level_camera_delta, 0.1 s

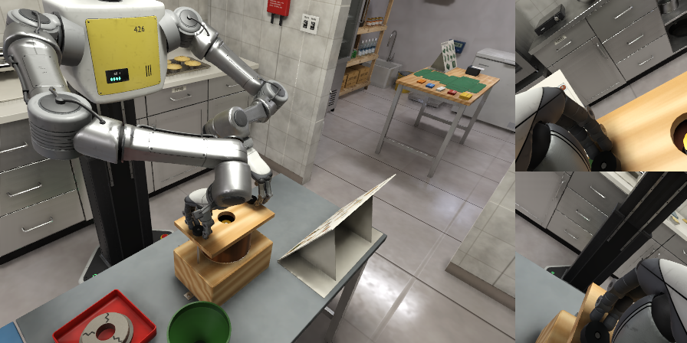R -91 611 621, 1 100 1, -66 0 75, 34, tips 14 25 134, 26 76 136, 7 75 135, -11 44 71. L 43 611 768, -2 100 -1, -82 -1 57, 33, tips 15 -26 134, 26 -75 135, 7 -75 136, -11 -43 71. Base. Camera 865, 6 56 83, 100 -10 0

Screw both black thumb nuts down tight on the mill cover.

R500500500499488502501t500499500i500500500m500501501r500500499 L499499500501488498499t500500500i500501500m500500500r500500500 B500500500
